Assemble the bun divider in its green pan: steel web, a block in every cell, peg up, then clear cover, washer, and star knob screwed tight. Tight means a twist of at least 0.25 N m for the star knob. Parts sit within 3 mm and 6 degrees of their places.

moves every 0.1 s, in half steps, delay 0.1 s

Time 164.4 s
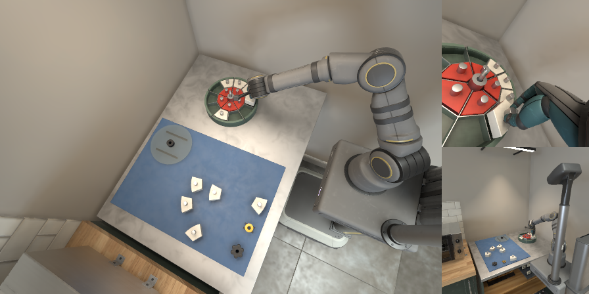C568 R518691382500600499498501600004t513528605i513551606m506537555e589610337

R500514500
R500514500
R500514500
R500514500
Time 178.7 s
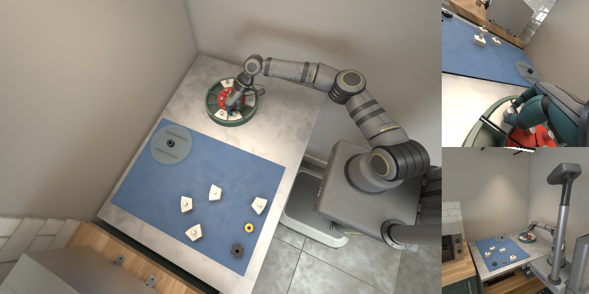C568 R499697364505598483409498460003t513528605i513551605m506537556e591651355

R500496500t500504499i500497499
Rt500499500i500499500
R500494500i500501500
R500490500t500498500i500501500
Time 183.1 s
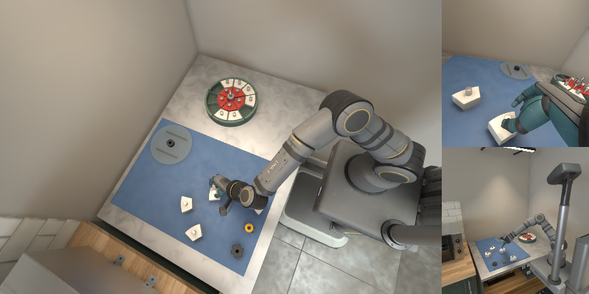C568 R479693282458588479454500589016t513519605i513560606m505537562e565612311

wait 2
R501516503e492512506
R501532503t500505500i500496500
R501540503t500507500i500494500
R502536501i500494500
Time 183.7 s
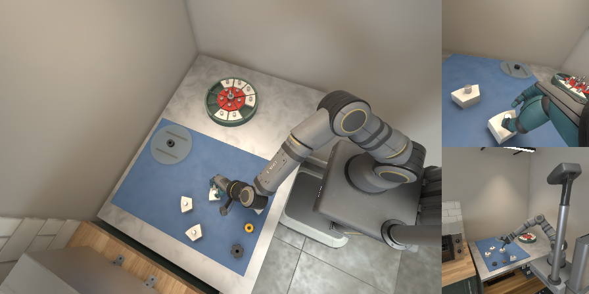C568 R479696282458588479455500589013t513522605i513558606m505537562e564613311

R502522501t500506499i500493499
Rt500506500i500493500
Rt500506500i500494500
Rt500502499i500498499
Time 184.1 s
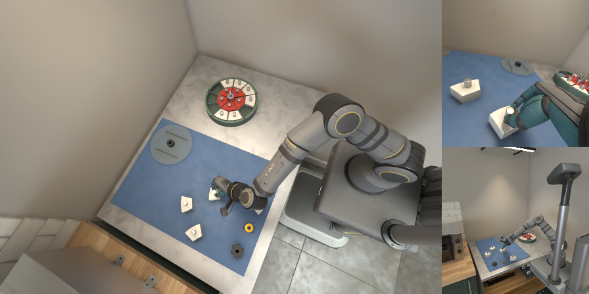C568 R479700282458588479454500589004t513527605i513551606m505537562e562615311

Rt500506497i501494497m500500498
Rm500500497
Rt500509498i501492498
Rm500500497
R499486502
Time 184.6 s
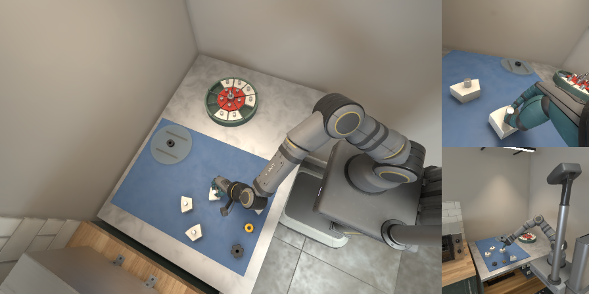C568 R479700282458588479454500589004t513528604i513551605m505537560e562615311

R499462502
R499440523m500500497
R498426556
R499436594
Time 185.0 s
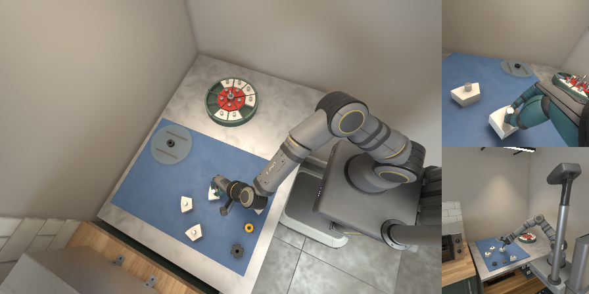C568 R479695282458588479455500589003t512528605i513551606m505537558e564613312

R496454621e552470547
R496474635e546482551
R496484642500498500500e542492552
R496490642
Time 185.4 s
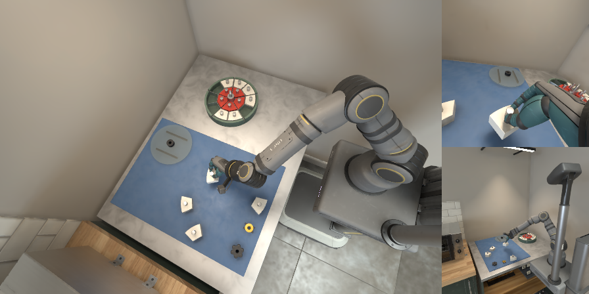C568 R478687299458588479454500589003t512528605i513551606m505537556e572607318

R497492642
R497492644
R497494644
R495492644499498502500
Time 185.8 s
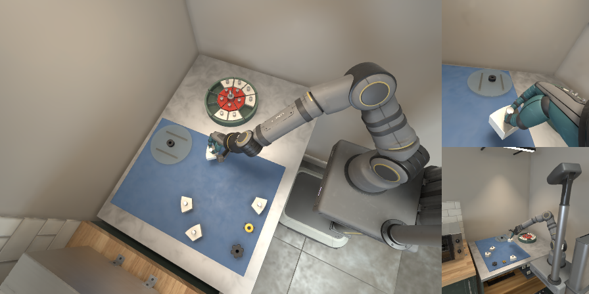C568 R477686323459588478454500589003t512528605i513551606m505537556e578607325

R495494644e519528551
R495492644e518536554
R496492642e515544556
R496492642e512552554
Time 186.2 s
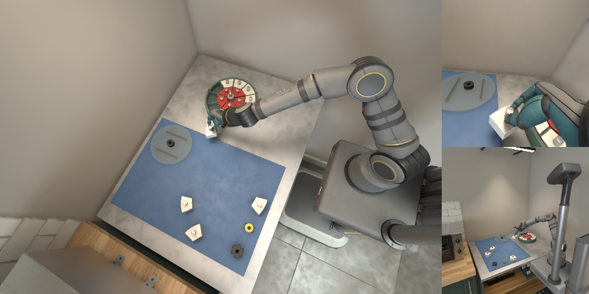C568 R476685346459588477453500588003t512528605i513551606m505537556e581611333

R496492642502498501500e510562554
R496494642
R495496644t502508498m500500499
R497502632
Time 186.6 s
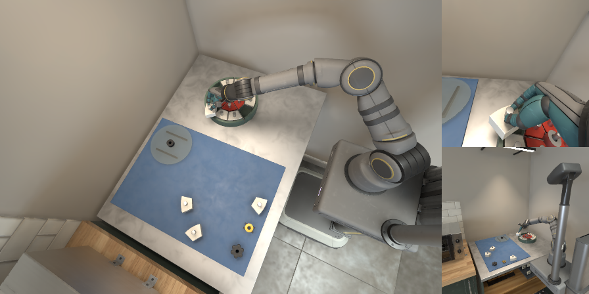C568 R475684369459588477452500588003t512528605i513551606m505537556e583621342

R498512609
R501522574
R501524540
R501522517
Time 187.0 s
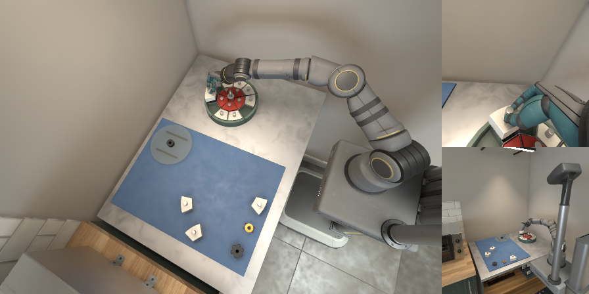C568 R475685388459588477452500588003t513528605i513551606m505537555e581633347

R501516504
R499512502
hold
R500504500
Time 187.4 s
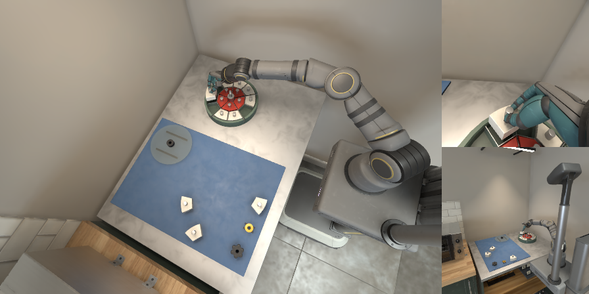C568 R475688390459588478452500588003t513528605i513551606m505537555e580635347

hold
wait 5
R501498498
hold
hold
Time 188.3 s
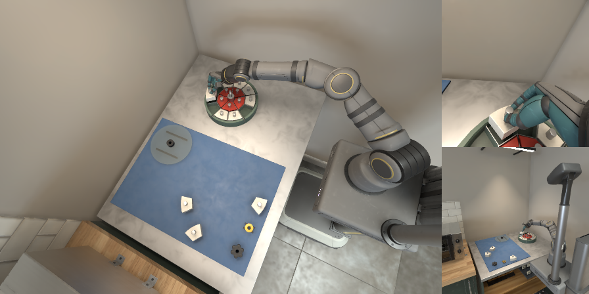C568 R475689390459588478452500588003t513528605i513551606m505537555e580636347

hold
hold
R503502499497502501500
R504506499496506505500
R504510499
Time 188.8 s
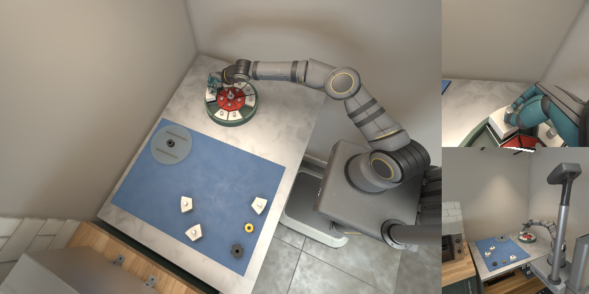C568 R475689390458588477452500588003t513528605i513551606m505537555e580635347

R503512499497504503500
R501512498
R501514498
R500514500
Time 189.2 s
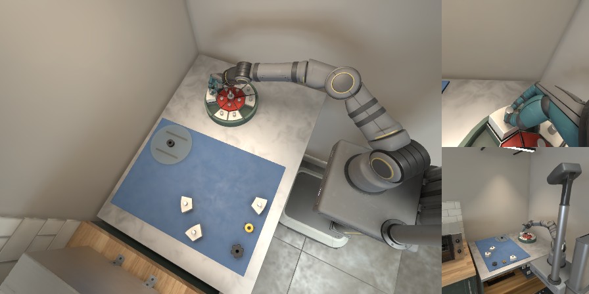C568 R475691390456587477455501589003t513528605i513551606m505537555e580635347

R500514500
R500514500
R500514500
R500512500
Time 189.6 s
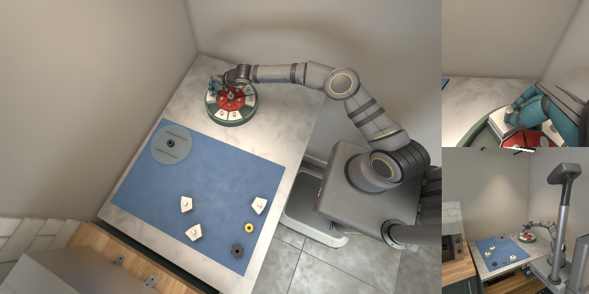C568 R475694390456587477454501589003t513528605i513551606m505537555e580636348

R502512501
R502512501
R502514501
hold
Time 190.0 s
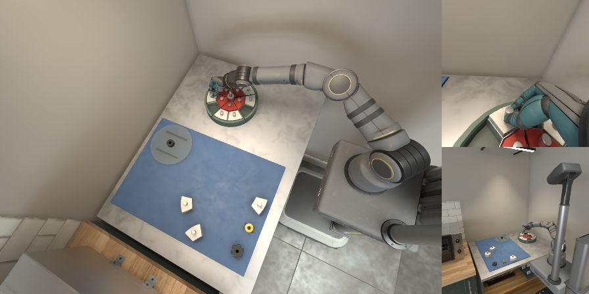C568 R475696390456587477454501589003t513528605i513551606m505537555e580637348

hold
hold
hold
R500498500t501504499i501496499
R500496500t500501500i500501500
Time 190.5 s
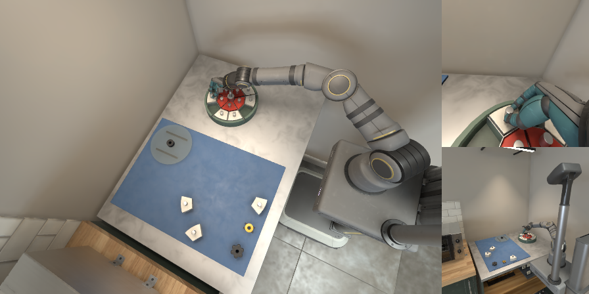C568 R475697390456587477454501589003t513528605i513551606m505537555e580638348

R500494500t500499500
R501490498t500498500i500501500e503500503
R503472490t500498500i500502500e510484501
R507456477t500497500i499503500e519464500
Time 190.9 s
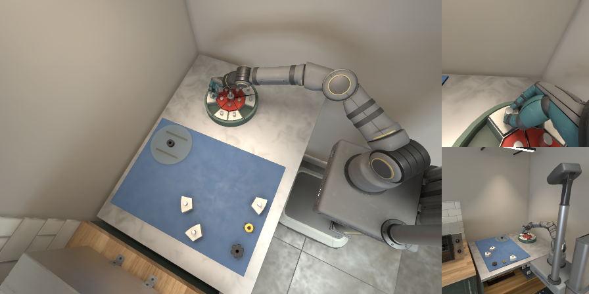C568 R475696390456587477454501589006t513527605i513553606m505537555e580638348

R519452441503498497500t500492499i499507499m500500502e528428490
R533462406504496495500t500493499i500505499
R544480378506494489500m500500506
R548490366507490485500t500498500
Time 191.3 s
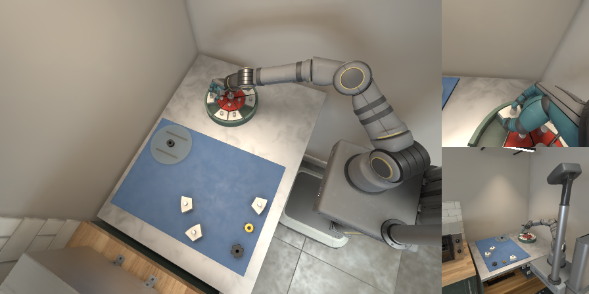C568 R478689380457588478453500589015t513520604i513559605m505537556e583628347

R549496363508488484500m500500504
R547498362508488482500e514422444
R548498360508488482500m500500502e512432443
R547498362511488480500t500501500e510442444
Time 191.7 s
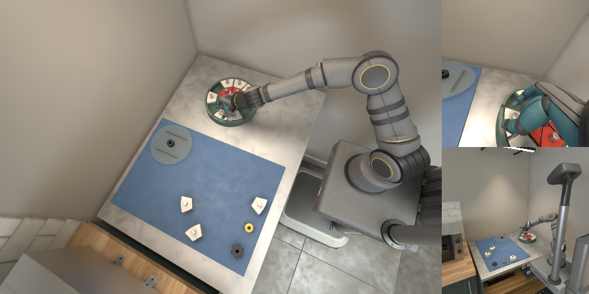C568 R486689357466592480448500586017t512519605i513559605m505537561e587612338

R546498359511486480500
R546498361510486482500
R546498361510488482500
R546498361512488483500
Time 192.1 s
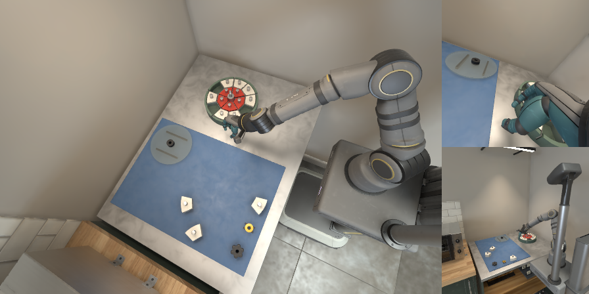C568 R494688335477596484442500582016t513520605i513559605m505537562e588602328

R546496359512488483500
R546496361512488483500
R547498362512488483500e492484455
R547498362512488483500
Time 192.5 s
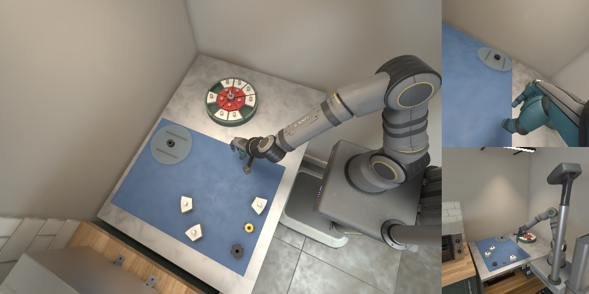C568 R502688312486599489437500578016t513520605i513559605m505537562e588597318

R549498364511488485500
R549496364511488485500
R553498366511488487500
R555500371510490489500e468506464
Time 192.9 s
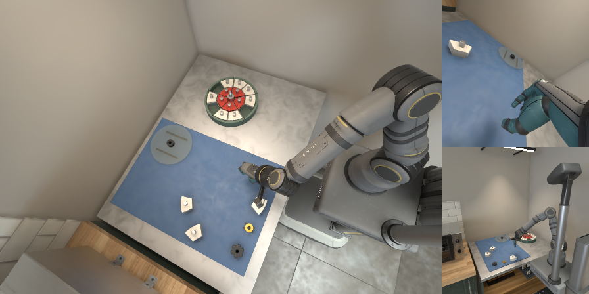C568 R510688290495600496432500573016t513520605i513559605m505537562e586595311

R551508388507494492500e466512470
R543516413504496495500
R528520448
R514520475
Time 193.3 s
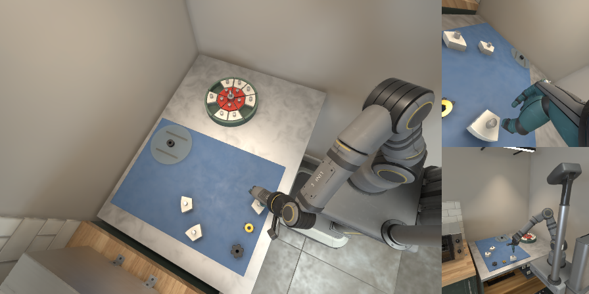C568 R519689272500600500429500571016t513520605i513559605m505537562e581596305

R504518493
R500516500
hold
R499506502
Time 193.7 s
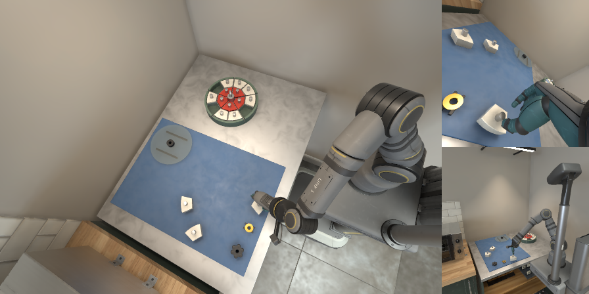C568 R520692270500600500429500571016t513520605i513559605m505537562e578598304

hold
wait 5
R499500504
hold
hold
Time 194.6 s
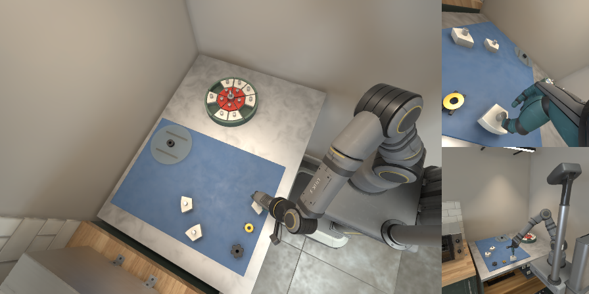C568 R520693270500600500429500571016t513520605i513559605m505537562e577598304

hold
hold
R501516503
R501532503t500503500i500498500
R501540503t500505500i500496500
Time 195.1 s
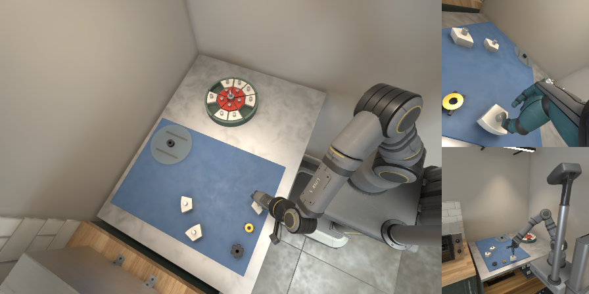C568 R519693270500600500429500571016t513520605i513559605m505537562e577599304

R500534500t500505500
R500522500t500505500i500496500
Rt500504500i500496500
Rt500504500i500496500
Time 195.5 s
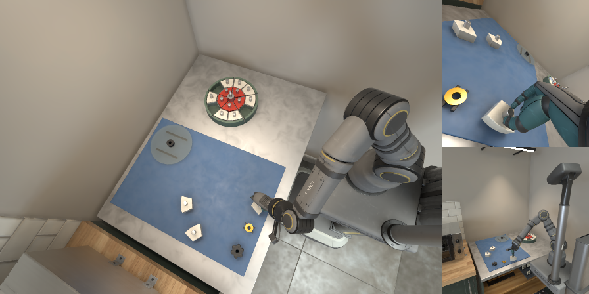C568 R520699270500600500429500571009t513525605i513556605m505537562e573601304

Rt500505500i500496500
Rt500503500i500496500
Rt500502499i500498499
Rt501506498i501495498m500500498
Ri501494498m500500497
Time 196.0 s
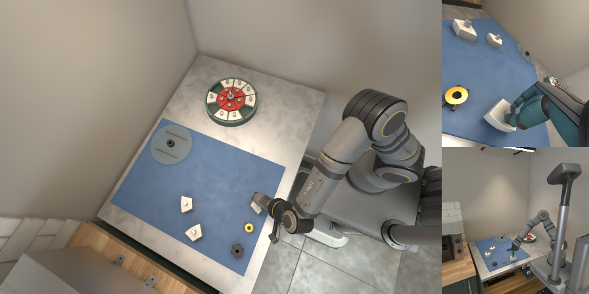C568 R520700270500600500429500571004t513528605i513552606m505537563e573602304

R501484503t501507498
R501458504t500506498m500500497
R493436523500502500500t500504499i500496499m500500497e547468511
R479426558e560464522
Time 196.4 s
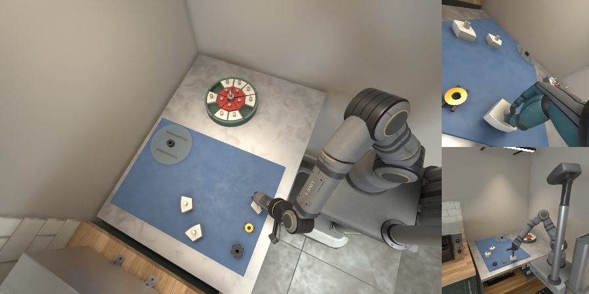C568 R520698270500600500429500570003t513529604i513552605m505537559e574600304

R466438596500506500500
R459458624500506500500
R463476637500508500500
R470486644500508500500t501505499i501495499m500500499
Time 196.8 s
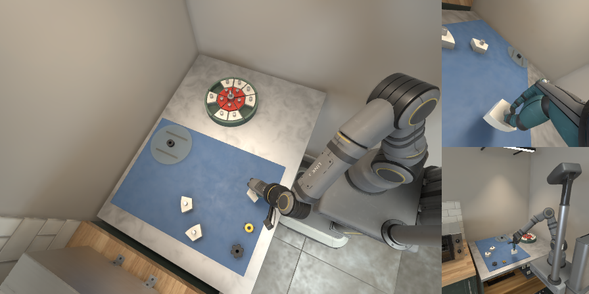C568 R515688282500600500431500572004t513528604i513552605m505537557e584595308

R479490647502510501500t501506498
R487492649502510501500t500507498i501494498m500500498e532498531
R491492649502510501500
R495494650500508500500
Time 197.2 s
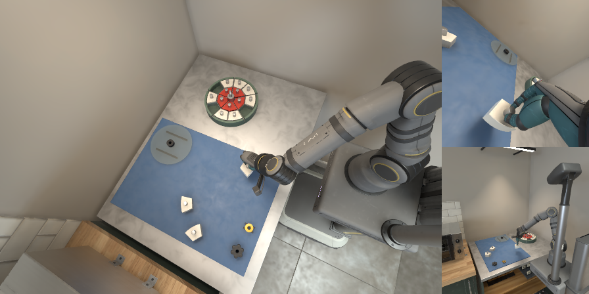C568 R511686306500600500435500576003t513529604i513552605m506537556e590594312

R497494649500508500500
R501492650500508500500
R504492649502510501500e517514544
R504492649502510501500
